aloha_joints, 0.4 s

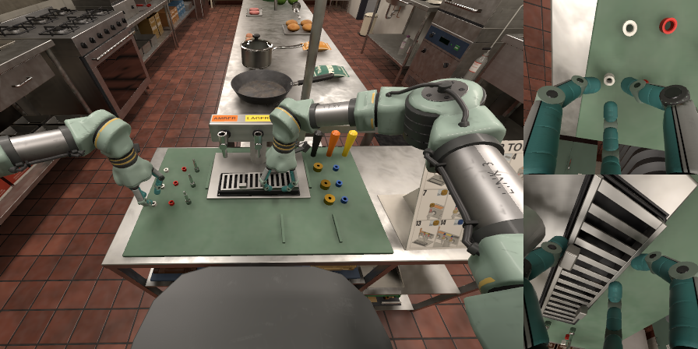R joints 95 15 -114 82 -100 77 39, 539 -45 858, -2 8 -100, -100 -3 2, 64, tips 0 -59 146, 23 21 144, -22 19 144. L joints 90 57 -104 100 -120 91 -27, 487 344 861, 1 0 -100, 71 -70 0, 28, tips 0 22 146, 19 -11 147, -19 -11 147. Torso joints 350. Base. Head 0 48. Camera 106 2 1383, 67 0 -75, 0 -100 0
[1.574, 0.992, -1.816, 1.750, -2.092, 1.581, -0.476, 0.20, 0.000, 0.022, 0.146, 0.019, -0.011, 0.147, -0.019, -0.011, 0.147, 1.657, 0.266, -1.984, 1.432, -1.747, 1.343, 0.688, 0.45, 0.000, -0.059, 0.146, 0.023, 0.021, 0.144, -0.022, 0.019, 0.144, 0.350, 0.000, 0.000, 0.000, 0.001, 0.836]

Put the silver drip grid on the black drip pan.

[1.573, 0.991, -1.816, 1.748, -2.091, 1.580, -0.478, 0.20, 0.000, 0.022, 0.147, 0.019, -0.011, 0.147, -0.019, -0.011, 0.147, 1.657, 0.263, -1.984, 1.438, -1.752, 1.341, 0.701, 0.35, 0.000, -0.032, 0.144, 0.019, 0.003, 0.140, -0.019, 0.004, 0.141, 0.350, 0.000, 0.000, 0.000, 0.001, 0.836]
